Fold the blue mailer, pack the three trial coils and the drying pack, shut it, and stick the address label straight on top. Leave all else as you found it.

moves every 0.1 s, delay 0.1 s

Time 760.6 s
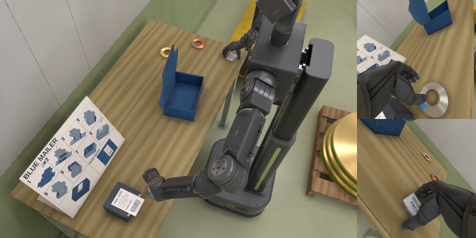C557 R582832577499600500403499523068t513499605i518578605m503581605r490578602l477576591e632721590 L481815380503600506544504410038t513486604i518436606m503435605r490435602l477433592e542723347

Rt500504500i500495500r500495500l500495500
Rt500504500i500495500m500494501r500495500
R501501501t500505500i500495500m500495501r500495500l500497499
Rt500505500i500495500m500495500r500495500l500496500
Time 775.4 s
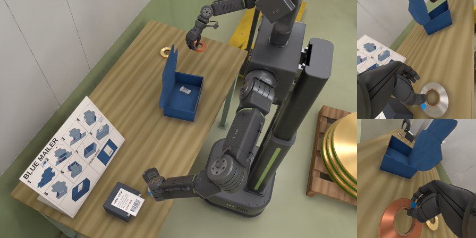C557 R525807566500600496430497429013t515522604i520549604m503547606r489544602l477546592e610744589 L481815380503600506544504410038t513486604i518436606m503435605r490435602l477433592e542723347

R485491423499493500500
R484494424499493500500
R483495425499493500500
R482497425499493500500t499535484i496485493m501483491
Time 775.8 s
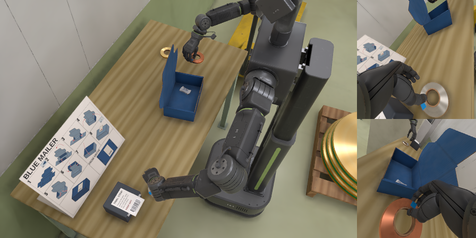C557 R521805543501600496435497424013t515522604i520549604m503547606r489544602l477546592e603750587 L481815380503600506544504410038t513486604i518436606m503435605r490435602l477433592e542723347

R482497425499494500500
R482497425499494500500
R482497425499494500500
R482499426499494500500
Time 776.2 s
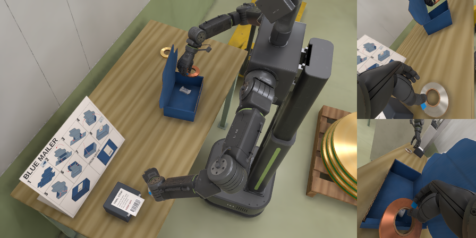C557 R514805514502600495442497418014t514522604i515549604m503547606r489544602l477546592e585762576 L481815380503600506544504410038t513486604i518436606m503435605r490435602l477433592e542723347

R483503429499494500500
R487517445
R492533463499497500500
R498547483e496515480
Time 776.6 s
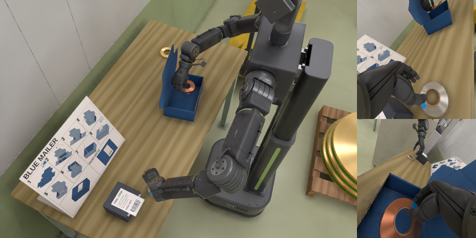C557 R508808491502600494447496415014t514522604i515549604m503547606r489544602l477546592e573769563 L481816380503600506544504410038t513486604i518436606m503435605r490435602l477433592e542723347

R501551495
R502546501t499535484i502484493
R502538502
R501528502
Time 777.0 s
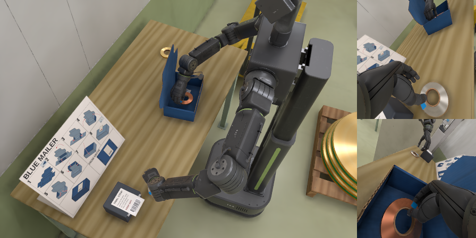C557 R508824488503600493448496414014t514522604i519549604m503547606r489544602l477546592e574774558 L481815380503600506544504410038t513486604i518436606m503435605r490435602l477433592e542723347

R502520502t500536483i496487494m501482489r501495497
R502511502
Rt503536483r501493497
hold
